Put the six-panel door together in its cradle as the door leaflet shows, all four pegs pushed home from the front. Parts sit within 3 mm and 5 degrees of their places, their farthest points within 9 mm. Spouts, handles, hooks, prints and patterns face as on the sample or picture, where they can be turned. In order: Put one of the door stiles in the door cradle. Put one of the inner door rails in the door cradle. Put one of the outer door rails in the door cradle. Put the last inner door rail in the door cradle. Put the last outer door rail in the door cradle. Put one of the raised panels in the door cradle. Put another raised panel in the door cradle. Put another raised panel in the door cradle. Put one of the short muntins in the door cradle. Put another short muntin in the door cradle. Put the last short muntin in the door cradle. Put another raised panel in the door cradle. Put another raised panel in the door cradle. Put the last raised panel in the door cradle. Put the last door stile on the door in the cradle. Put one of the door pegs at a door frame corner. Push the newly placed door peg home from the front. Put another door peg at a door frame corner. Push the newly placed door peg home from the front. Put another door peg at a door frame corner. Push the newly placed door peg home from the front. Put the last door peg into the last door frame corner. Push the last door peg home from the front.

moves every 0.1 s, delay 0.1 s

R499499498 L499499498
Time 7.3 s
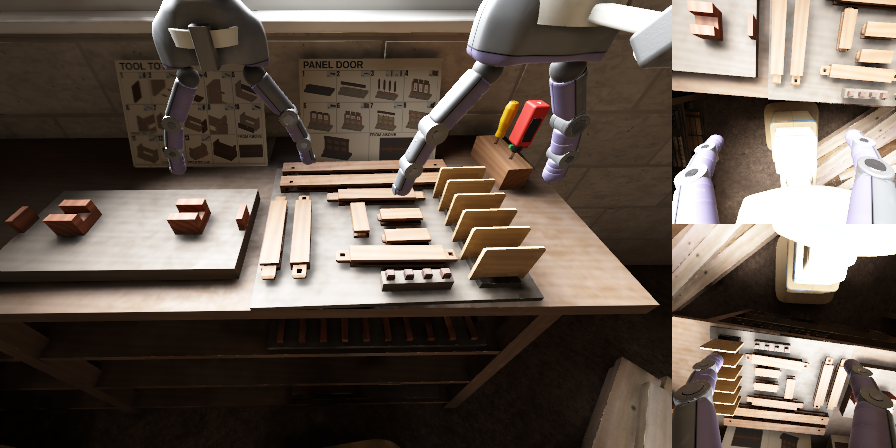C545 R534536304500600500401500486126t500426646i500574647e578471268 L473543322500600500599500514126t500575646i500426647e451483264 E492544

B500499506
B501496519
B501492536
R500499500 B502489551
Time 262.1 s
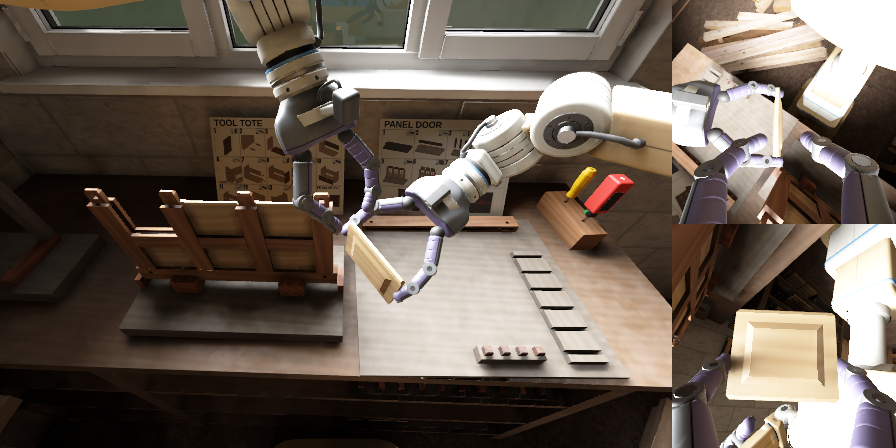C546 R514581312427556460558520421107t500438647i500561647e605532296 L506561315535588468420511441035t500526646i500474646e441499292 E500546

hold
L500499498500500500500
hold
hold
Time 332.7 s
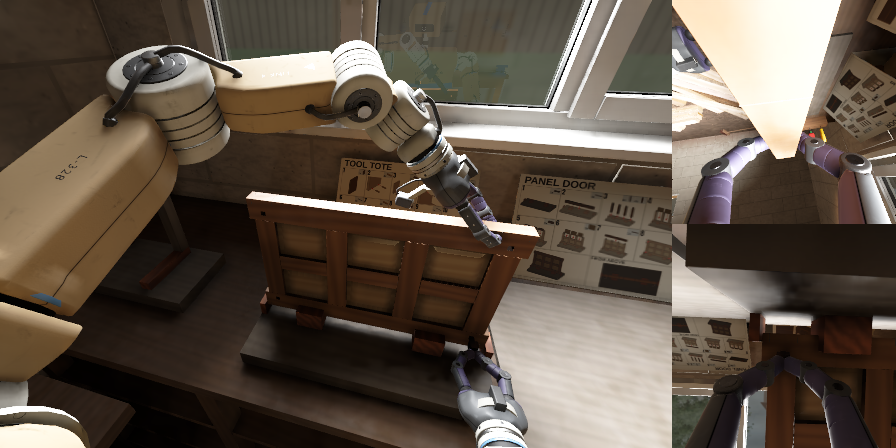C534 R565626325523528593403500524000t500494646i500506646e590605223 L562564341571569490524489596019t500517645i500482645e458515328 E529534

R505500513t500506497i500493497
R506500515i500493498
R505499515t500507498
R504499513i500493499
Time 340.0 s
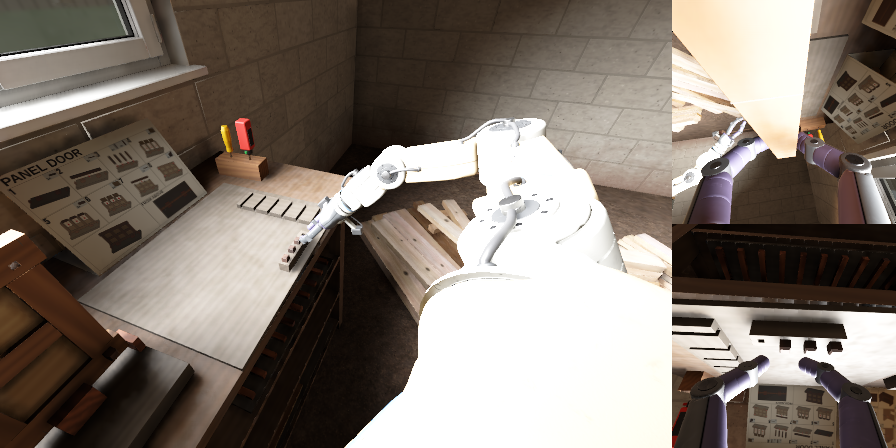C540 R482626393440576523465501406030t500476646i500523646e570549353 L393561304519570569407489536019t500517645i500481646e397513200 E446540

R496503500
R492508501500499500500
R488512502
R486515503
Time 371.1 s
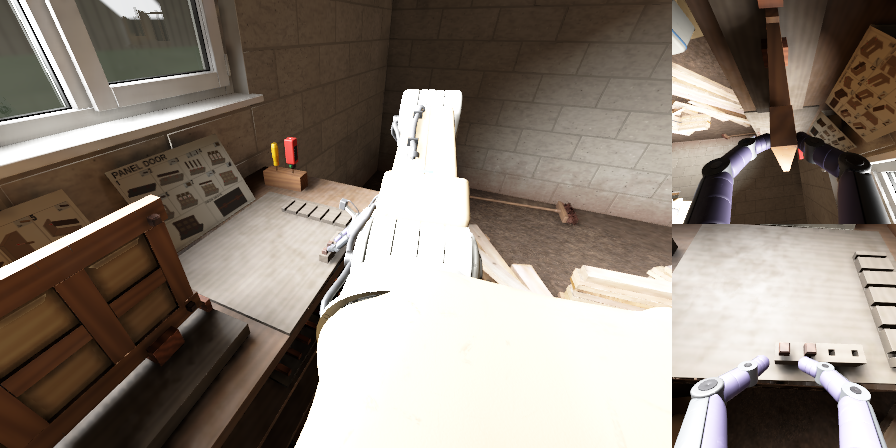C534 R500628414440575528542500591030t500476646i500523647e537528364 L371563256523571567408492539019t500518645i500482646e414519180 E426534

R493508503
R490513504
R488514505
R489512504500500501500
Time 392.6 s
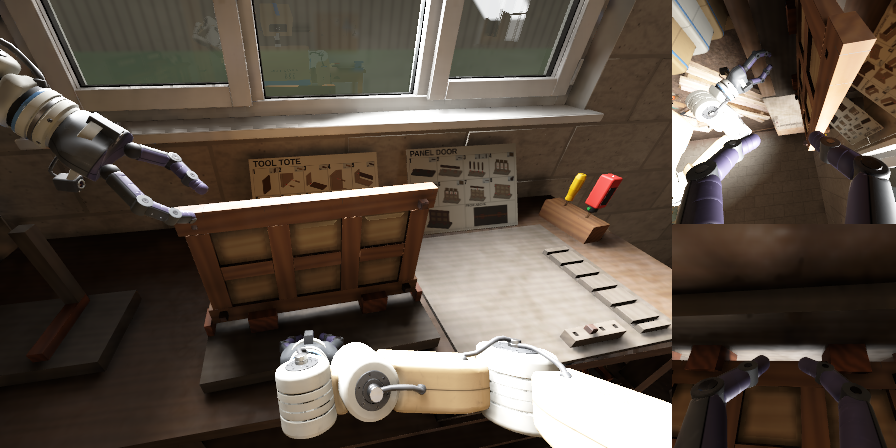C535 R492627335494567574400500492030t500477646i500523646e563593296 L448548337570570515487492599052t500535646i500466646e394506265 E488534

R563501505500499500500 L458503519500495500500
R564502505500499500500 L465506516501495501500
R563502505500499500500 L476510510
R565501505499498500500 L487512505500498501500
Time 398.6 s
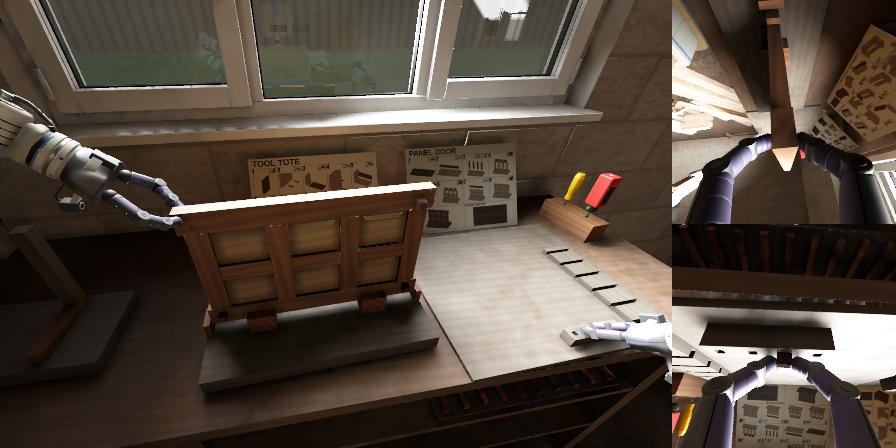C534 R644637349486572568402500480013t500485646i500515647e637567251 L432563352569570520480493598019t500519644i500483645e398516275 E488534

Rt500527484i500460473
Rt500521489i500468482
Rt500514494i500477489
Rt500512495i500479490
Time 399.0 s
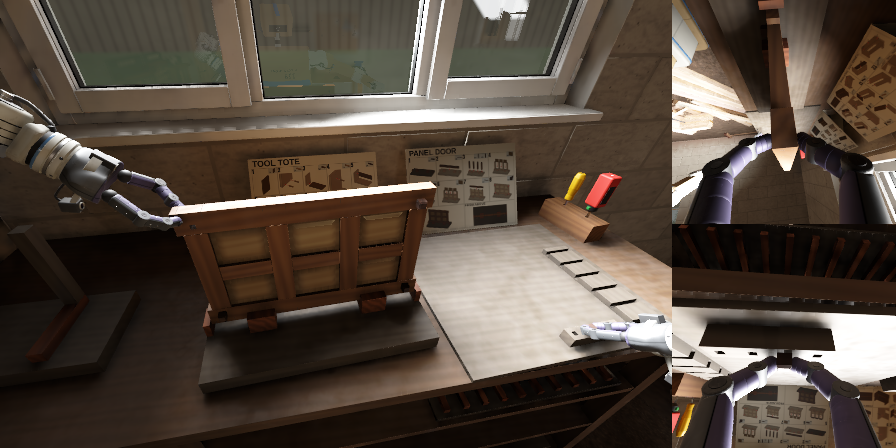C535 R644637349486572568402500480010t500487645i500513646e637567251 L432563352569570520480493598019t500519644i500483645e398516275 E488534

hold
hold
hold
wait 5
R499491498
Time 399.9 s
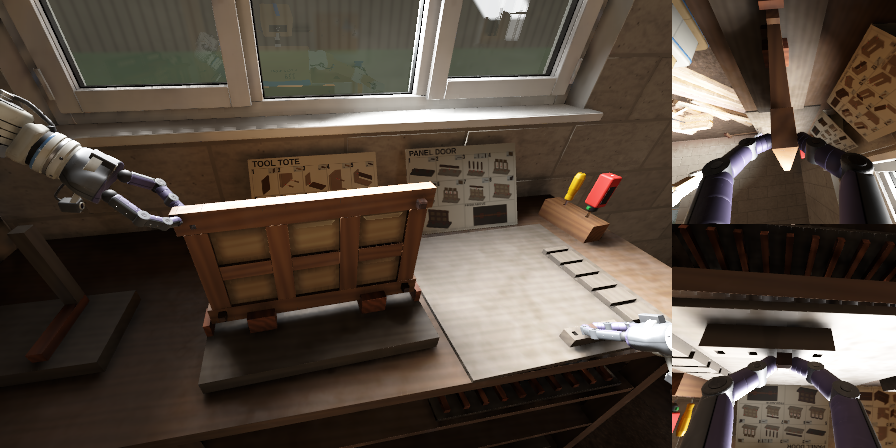C535 R644637349486572568402500480010t500486645i500513646e637567251 L432563352569570520480493598019t500519644i500483645e398516275 E488534

R499483498
R498471498
R494462498501498499500
R481466497504493498500t500515493i500477488
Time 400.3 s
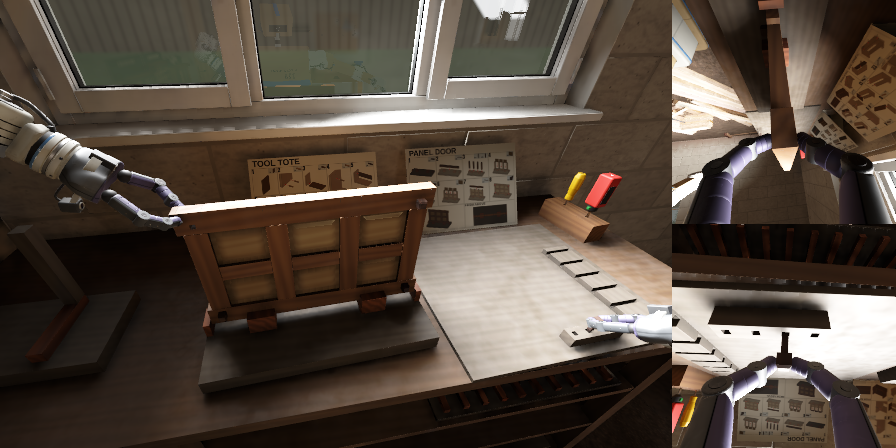C535 R644628349486572568402500480010t500486645i500513646e638565249 L432563352569570520480493598019t500519644i500483645e398516274 E488534

R467474497507488497500t500518491i500472485
R454479496511482496500t500521489i500468482
R444482495513478496500t500524487i500464478
R441484495514477496500t500526485i500461474
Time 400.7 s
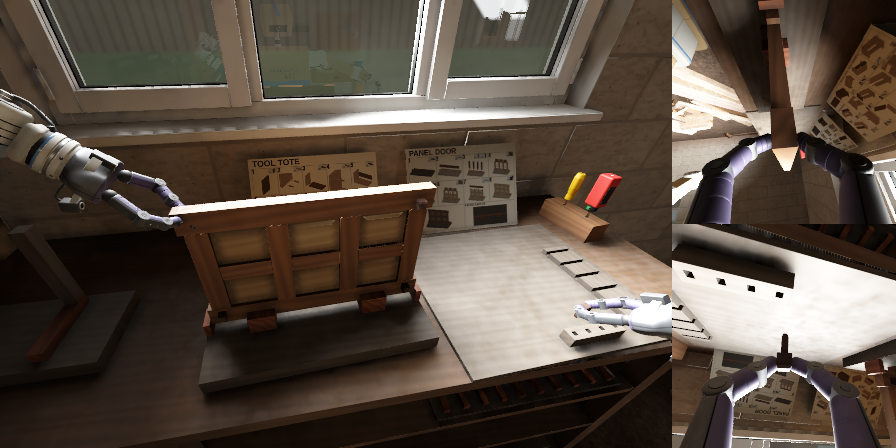C535 R631618348478566572407507464010t500486645i500513646e638566243 L432563352569570520480493598019t500519644i500483645e398516275 E488534

R439484495515476495500t500529483i500458470
R438483495515476495500
R438483495515476495500
R438483495515475495500
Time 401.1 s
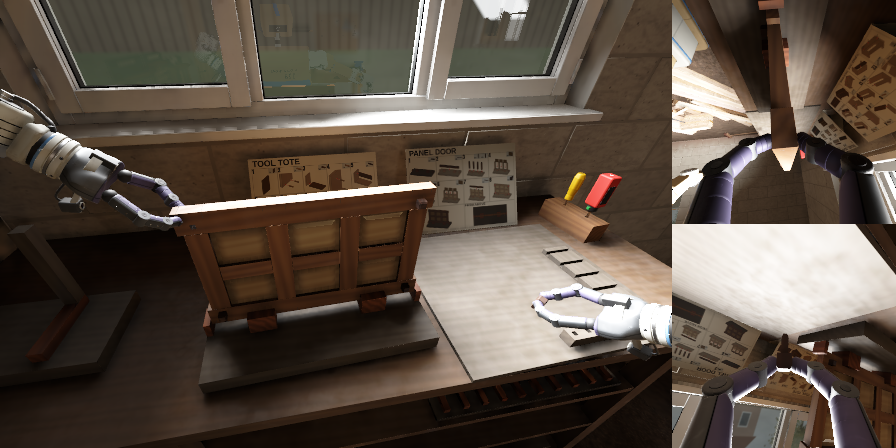C534 R601611346455552573428527436009t500487645i500513646e636570239 L432563352569570520480493598019t500519644i500483645e398516275 E488534

R439483496515476495500
R440483496515476495500e503493522
R440483495514476495500
R439483495514478495500
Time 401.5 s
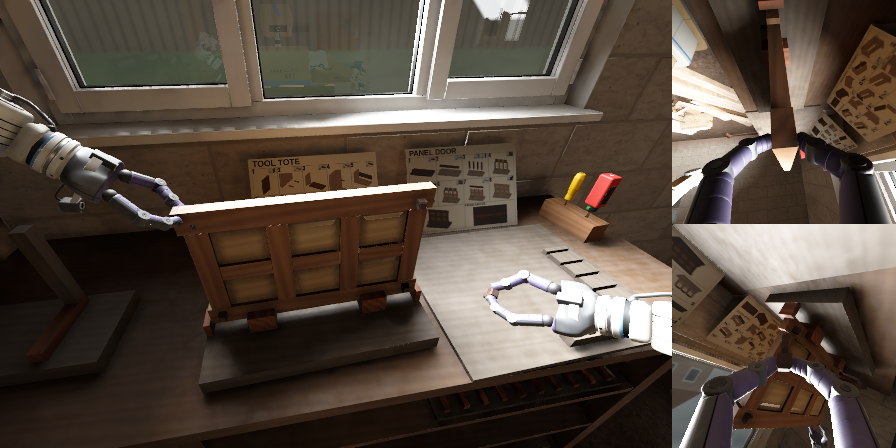C534 R574604344434541562457547423009t500487645i500513646e636569245 L433563352568570520480493598019t500519644i500483645e398516275 E488534

R439483495515479495500
R439483494515481496500e491506535
R440483494514484496500e484520533
R438482494515487496500 L499498498
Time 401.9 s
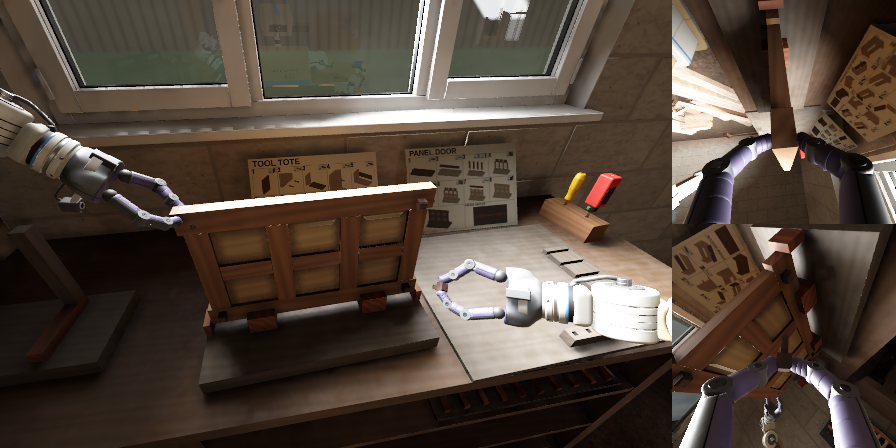C535 R548597342420534549483566427009t500487645i500513646e635568258 L433563352568570520479493598019t500519644i500483645e398516274 E488534

R438482493515489496500
R439482492514491496500
R439483492514493497500
R439483491515496498500
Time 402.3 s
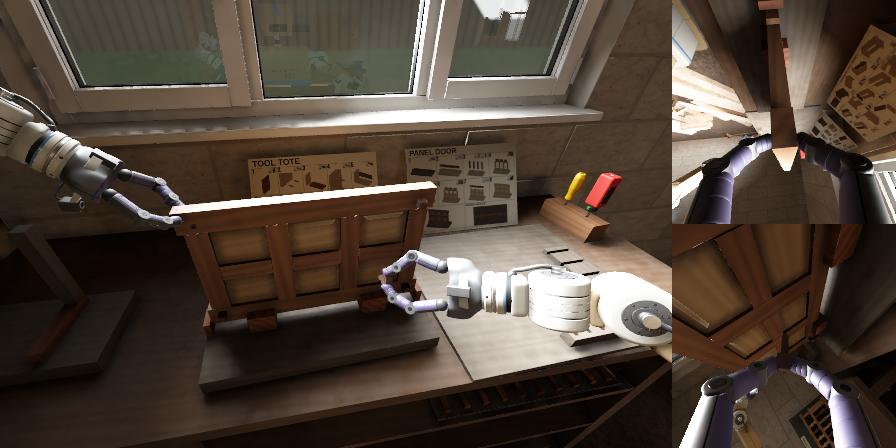C535 R521589339415529543498581442009t500487645i500513646e624580272 L433563352568570520480493598019t500519644i500483645e398516274 E488534

R439483490515499498500
R439483490515501499500
R439483489515501500500
R438483489515502500500
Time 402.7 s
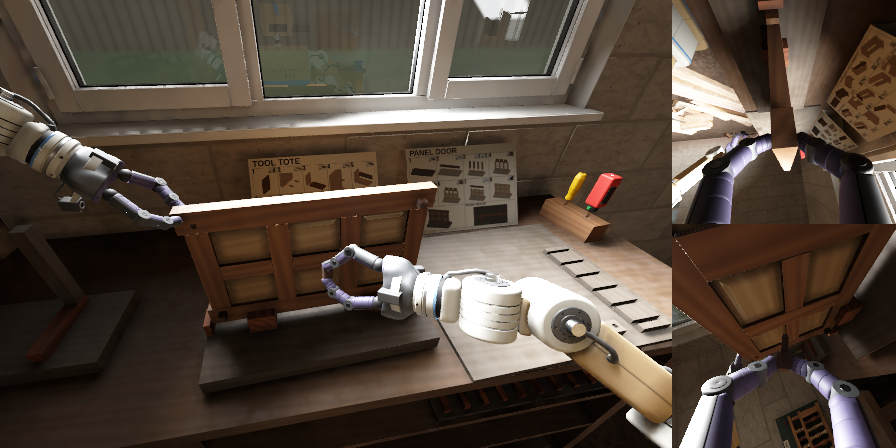C535 R494582335414520547500592461009t500487645i500513646e604593283 L433563352569570520480493598019t500519644i500483645e398516274 E488534

R438483490515503500500
R439484490514503500500
R439484489515503500500
R443486490514503499500
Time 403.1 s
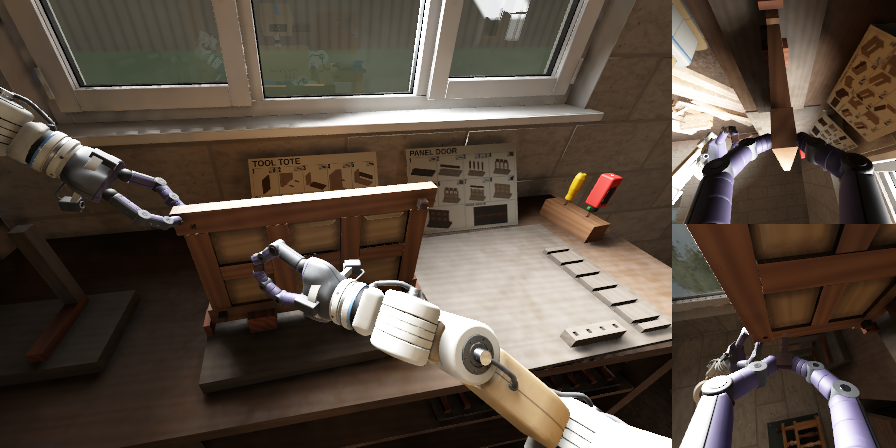C535 R468575332416509553499598482009t500487645i500513646e575604282 L433563352569570520480493598019t500519644i500483645e399516274 E488534

R447487493513503499500e449495496
R456490503510502500500e467484514
R469493515507501501500e483479526
R484496519504501500500e494480526
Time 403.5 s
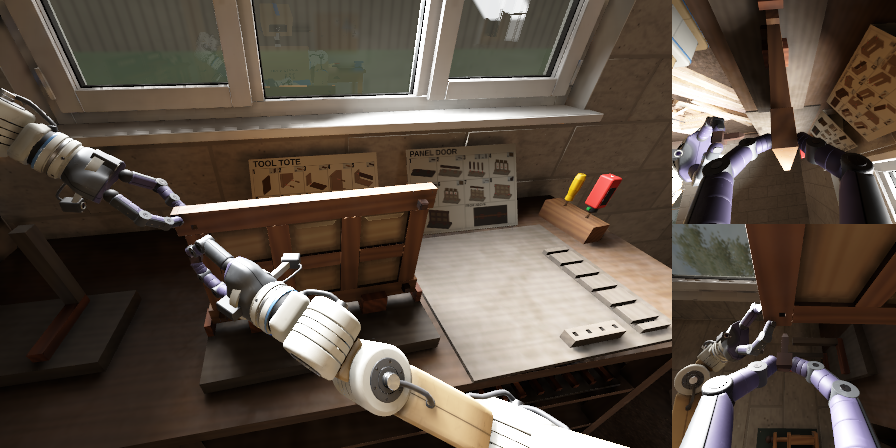C534 R448570330417501556500600498009t500487645i500513646e554603282 L433563352569570520480493598019t500519644i500483645e399516275 E488534

R494498517e500483521
R500500509t500526485i500460473e503491512
Rt500521489i500467480
Rt500515493i500474487
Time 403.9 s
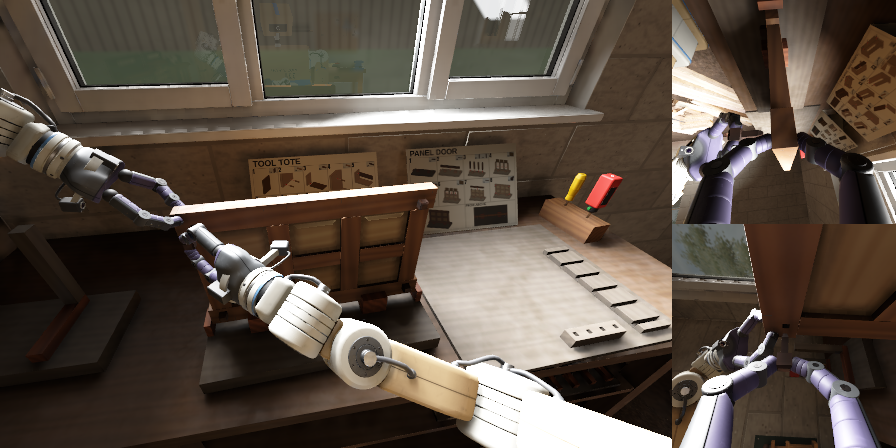C535 R443569337417499556500600502009t500487645i500513646e552596290 L433563352569570520480493598019t500519644i500483645e399516274 E488534

Rt500512495i500479490
hold
hold
R502499500
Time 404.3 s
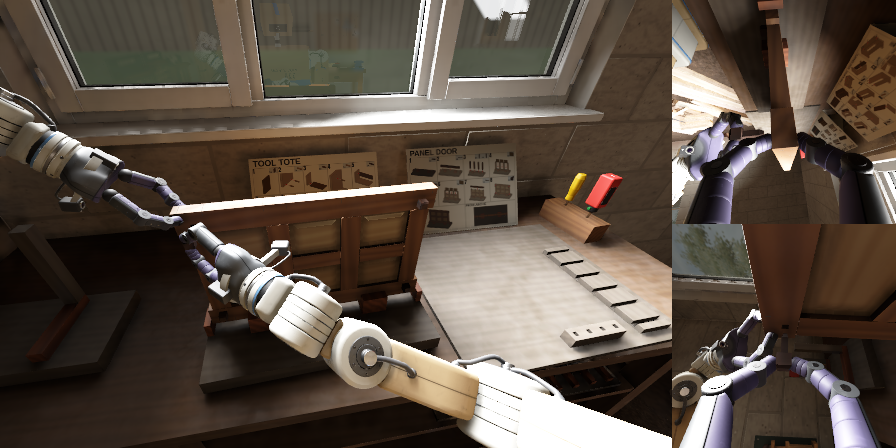C535 R443569337417499556500600502010t500486645i500513646e553596290 L433563352569570520480493598019t500519644i500483645e399516274 E488534

hold
hold
hold
R499499500501500501500
R497499502502499501500
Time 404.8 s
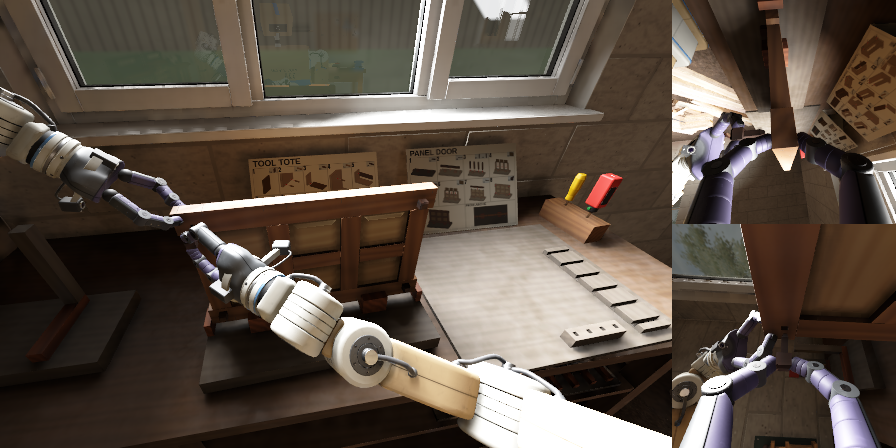C535 R443569337418499557500600502010t500486645i500513646e553596290 L433563352569570520480493598019t500519644i500483645e399516274 E488534

R497499503502499501500
R498498504
R499498503
R500499504
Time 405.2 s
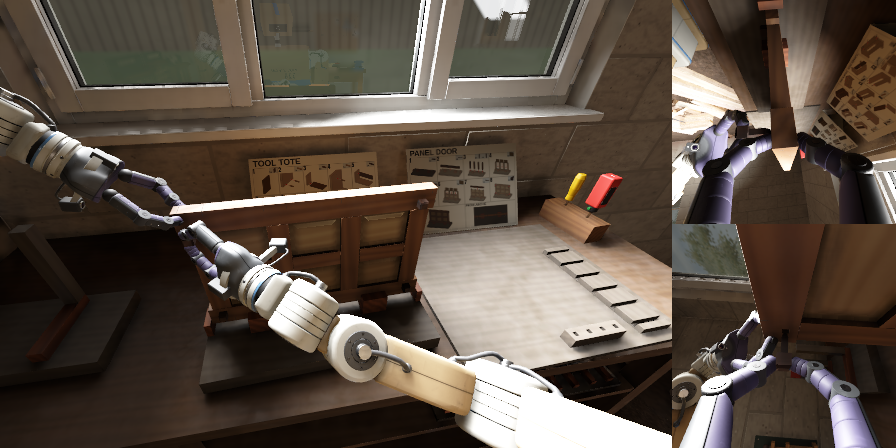C535 R442569339417497556499600504010t500486645i500513646e552595290 L433563352569570520480493598019t500519644i500483645e399516274 E488534

R500499505
R500498505
R501498505t500517492i500475487
R501499504t500520490i500470484
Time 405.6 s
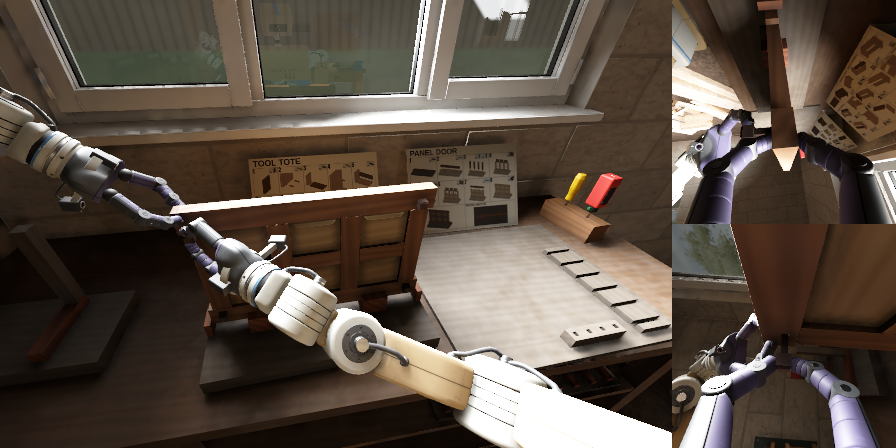C535 R441569341417497555499600504010t500486645i500513646e552594291 L433563352569570520479492598019t500519645i500484645e399516274 E488534

Rt500523488i500467480
Rt500525486i500463476
Rt500528483i500459472 Li500540475
Rt500529482i500458470
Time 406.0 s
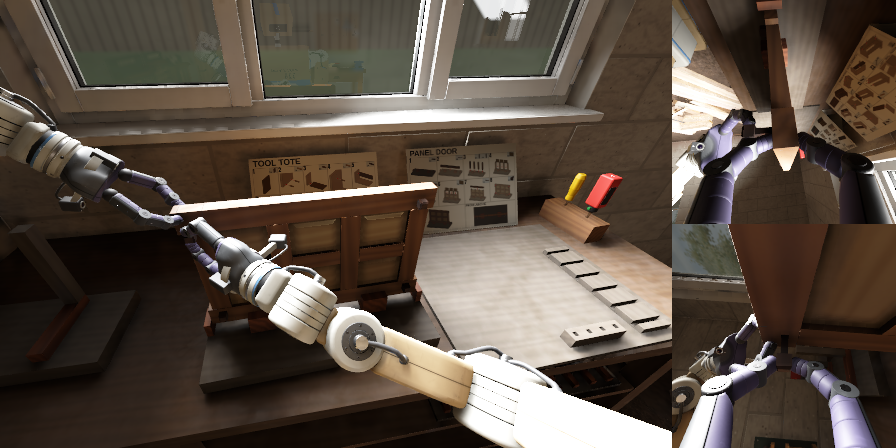C535 R441569342417497555499600504009t500487645i500512645e552594292 L433563352569570520479492598019t500519645i500484645e399516274 E488534

R501498502t500529483
R501498505499500499500t500528483
R500497508499500498500
R500497511 L501499494
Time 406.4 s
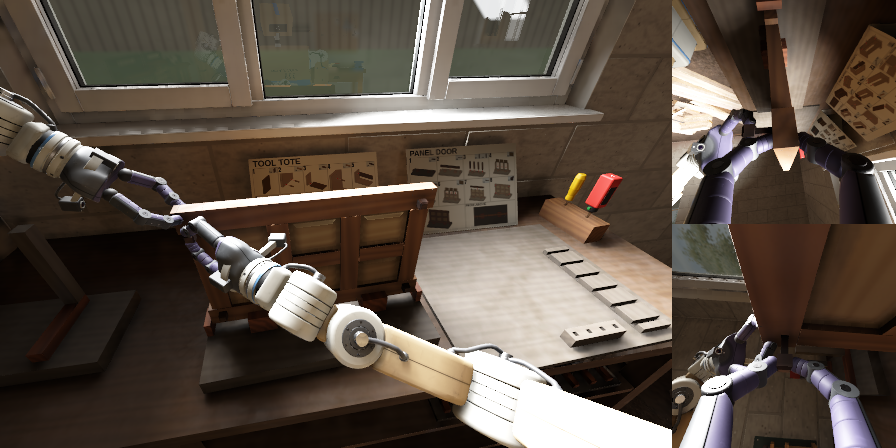C535 R441569342416498555500600503009t500487644i500513645e552594292 L433563352568570520479492598019t500520645i500484645e399516274 E488534

R500498512499501499500 L502499492i500538477
R501498511 L502499490
R501498510 L502499490t500468484i500535479
L502499491
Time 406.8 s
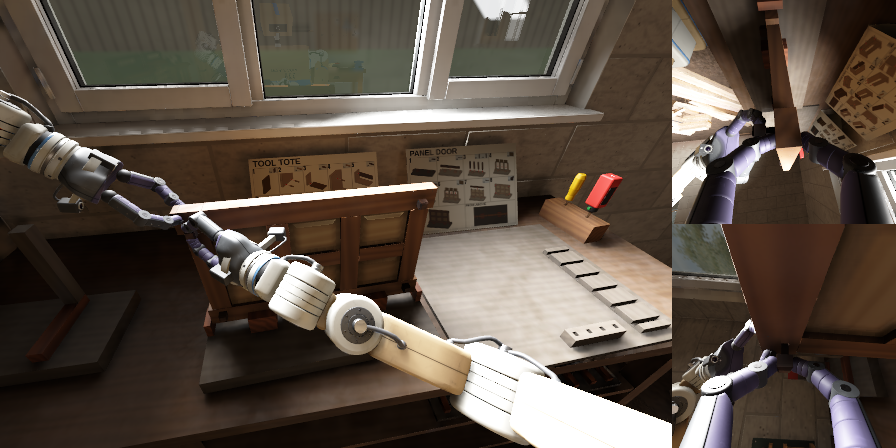C535 R440569345416500554501600503009t500488644i500513645e551592294 L433563351568570521479492597019t500522645i500487645e397516273 E488534

Li500533480
hold
Lt500468485i500532481
Lt500469485i500531481
R501498508500500500500 L502499493i500531482
R501498511
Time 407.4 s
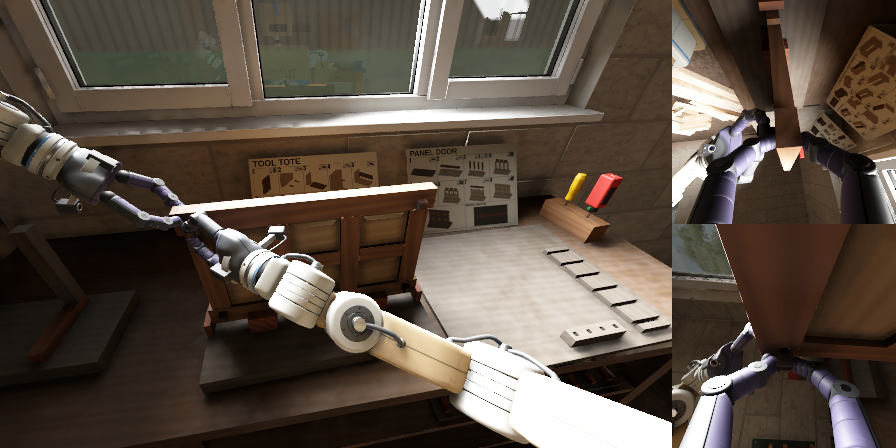C535 R440569345416500555501600502009t500488644i500513645e551591294 L433563350568570521479492597019t500523645i500487645e396515272 E488534

R501498512501499499500 L502499492
R501497512 L503499491
R501497510500500499500 L503499491t500469486i500533479
hold
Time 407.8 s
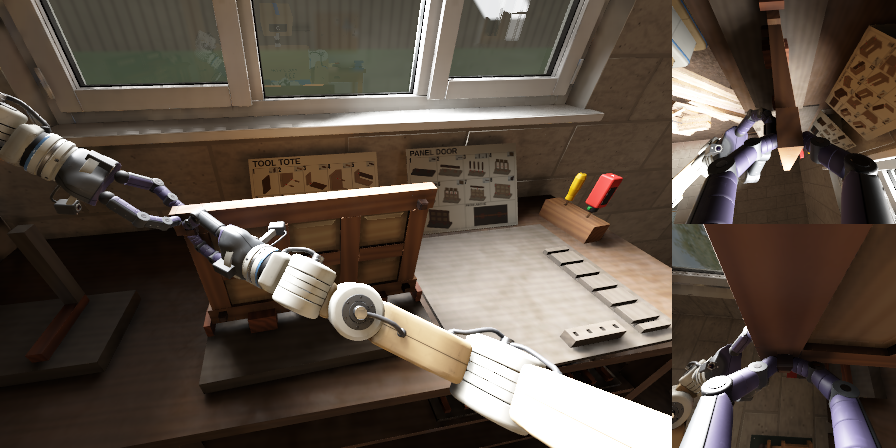C535 R440569347415500552502600503009t500488644i500513645e552590296 L433563350568570521479491597019t500525646i500489644e395515271 E488534

L503500492
L503500492i500529481
Lt500467486i500527482
hold
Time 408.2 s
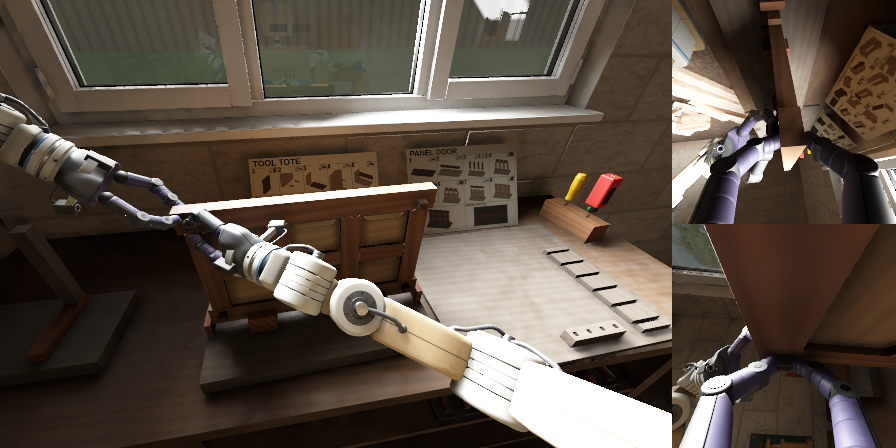C535 R440569347414501551503600503009t500488644i500513645e552589296 L433563350568570522478491597019t500527646i500491644e395515271 E488534

Rt500521489i500466480 Lt500468486i500526483
R501498506t500508497i500487495 L503500494i500525484
R501498503t500499500i500501500 L503500495t500467486i500526483
R501498501500500500500t500497500i500503500 L502500496t500466485i500527482
R500498499t500496500i500503500
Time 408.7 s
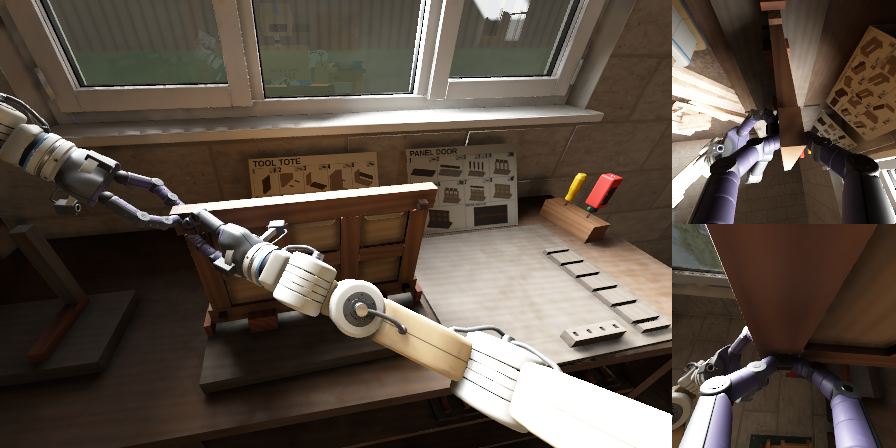C535 R440569347414501552503600503011t500487644i500514645e552589296 L433563350568570521479492597019t500527646i500491644e395515272 E488534

R502499494501502501500t500497500 Li500530480
R503499488501504503500 L502500496t500467486i500532479
R504499485501505503500t500500501i500501501 Lt500469486i500535477
R505500486501505503500t500499501i500503501
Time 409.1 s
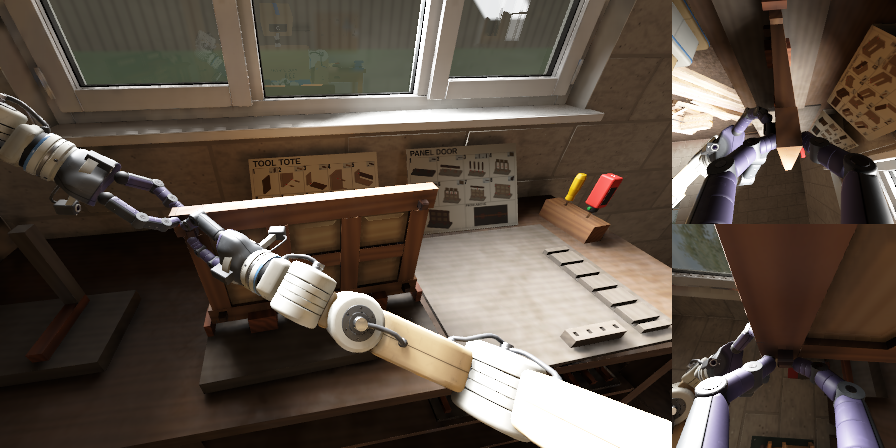C535 R441569344416499554501600504017t500483644i500517645e552591294 L433563349569570520479492598019t500523646i500487644e395515272 E488534

R504500491t500498501 Li500535477
Rt500497501
R501498499t500497501i500502500
hold
Rt500503501i500496501
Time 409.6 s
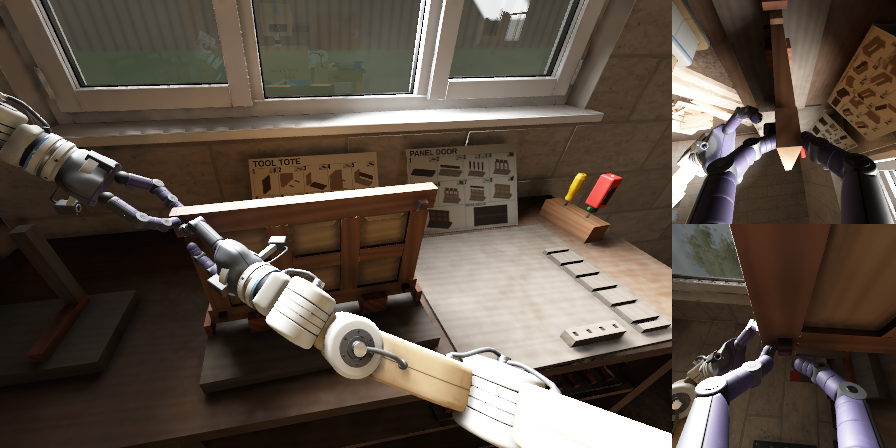C535 R442569341418497557499600504023t500480645i500520646e551594291 L433563349569570520479492598019t500523646i500488644e396515272 E488534

Ri500496500
Rt500504500i500495500
Rt500505500i500495500
Rt500505500i500495500
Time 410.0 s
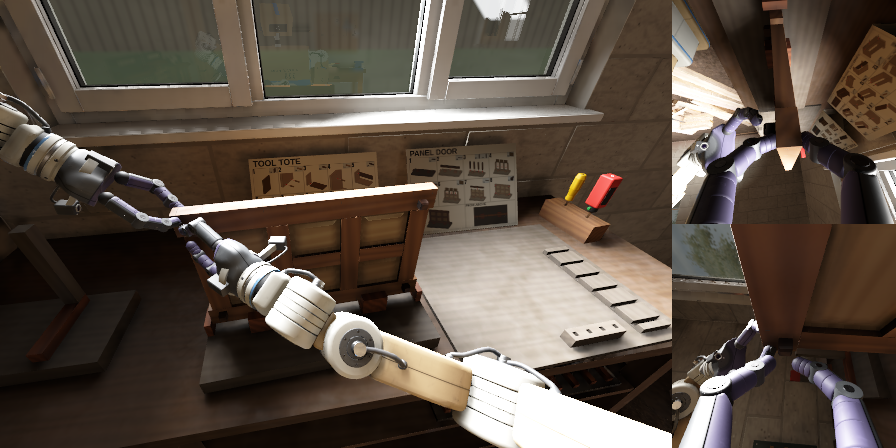C535 R442569341418497557499600504015t500484646i500516647e551594291 L433563349569570520479492598019t500523646i500488644e396515272 E488534

Rt500505500i500495500 Lt500471487i500535476
Rt500505500i500495500
Rt500505500i500495500
Rt500505500i500495500
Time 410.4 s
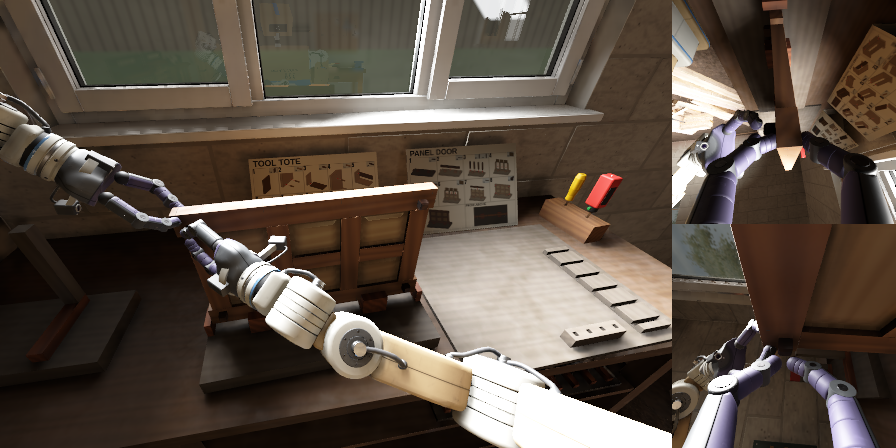C535 R442569341418497557499600504003t500490646i500510647e551594291 L433563349569570520479492598019t500523646i500488644e396515272 E488534

Rt500504500i500495500 Lt500470486i500536475
Rt500508496i500488494
Rt500519489i500472483
Rt500515492i500478488
Rt500507497i500489495
Rt500502499i500496498
Rt500501499i500496498
hold
R501498501i500496498 Li500537474
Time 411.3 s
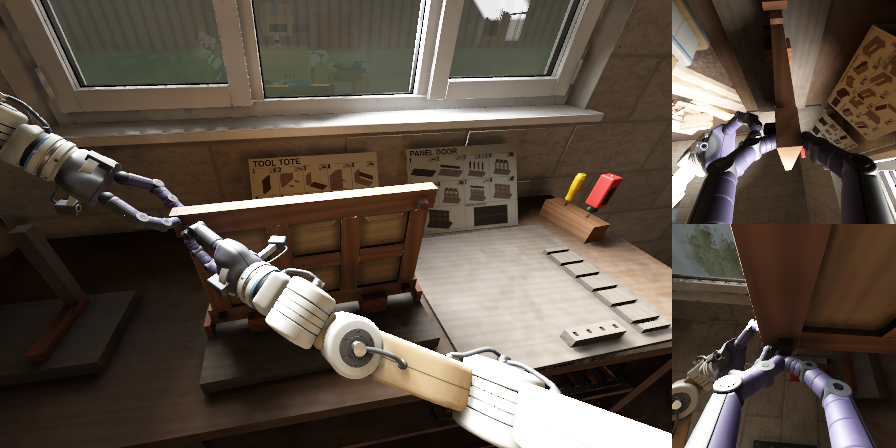C535 R442569341418497557499600504000t500494646i500507646e551594291 L433563349569570520479492598019t500523646i500488644e396515272 E488534

R501498504499499500500
R501498506
R501498508
R501498509 Lt500468485
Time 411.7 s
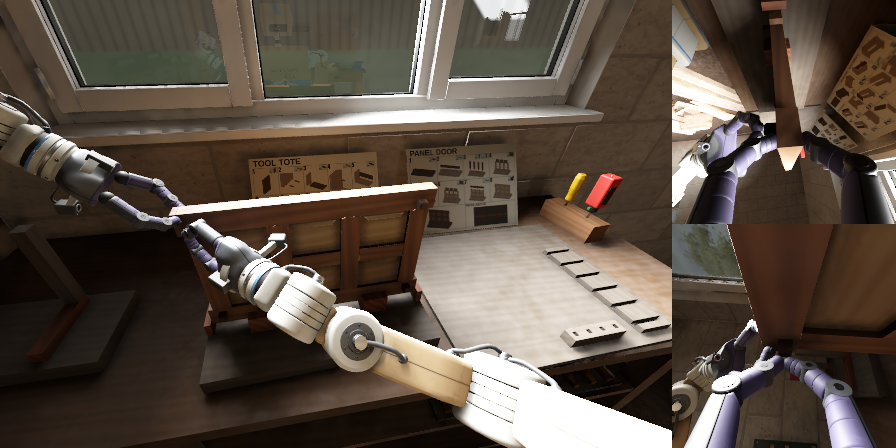C535 R441569342417497556499600504000t500493645i500506646e552593292 L433563350569570520479492597019t500524646i500488644e396515272 E488534

R502498509 Lt500466484i500537473
Rt500502499i500497500 L503500494t500464484i500536474
L503500493t500464483
R503497507 L503500492
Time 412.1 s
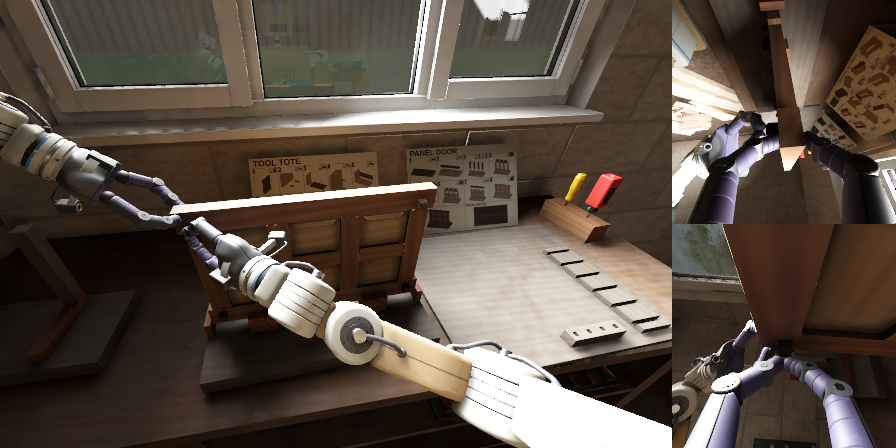C535 R441569343417498555499600504000t500493645i500506645e552593293 L433563350568570521479491597019t500526646i500491643e396515272 E488534

Ri500498500 L503500492
L503500492t500462482i500532478
Rt500502499 L503500491
L504500491
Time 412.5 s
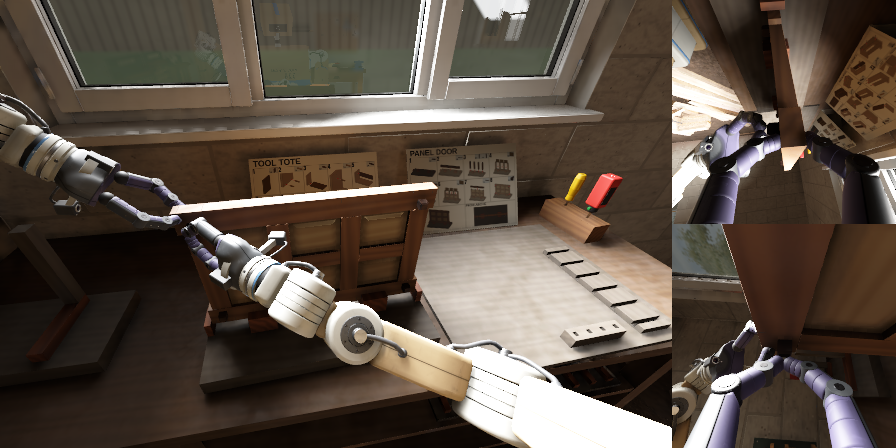C535 R441569343417498555500600503000t500493645i500506645e552593293 L433563350568570522478491597019t500527646i500492643e395515271 E488534

L504500491
hold
hold
R502498505500502500500t500501499 L503499495
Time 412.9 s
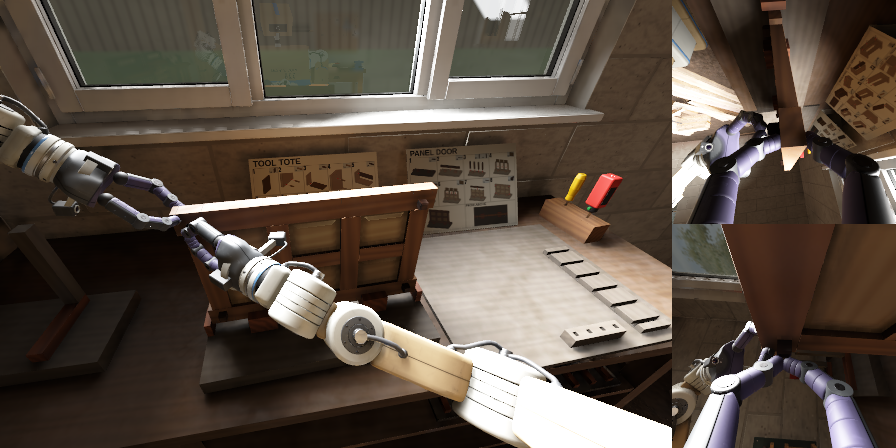C535 R441569343416498555500600503000t500493645i500506645e552593293 L433563349568570522478491597019t500527646i500492643e394515271 E488534

R502498501500501500500t500496500i500504502 L502499498
R502498497t500487500i500514502 L501499501
R502498493500500500500t500482500i500520502 L501499503t500464483i500534477
R502499489i500518501 Lt500468485i500535477
